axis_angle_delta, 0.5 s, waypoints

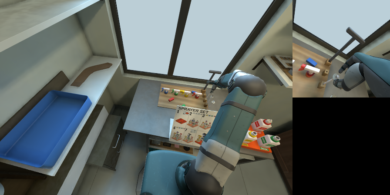R 717 -245 168, 0 0 -100, 93 -37 0, 12, tips 15 28 124, 15 66 125, 7 43 74. Base. Camera 14 187 855, 60 11 -79, 19 -98 0

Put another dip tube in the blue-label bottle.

position: 0.0 0.1 -0.6; rotation: -0.31 -0.95 0.07 0.1; gripper: 0.5; thumb: 0.0 0.5 0.0; index: 0.0 -0.5 0.0; middle: 0.0 0.0 0.0
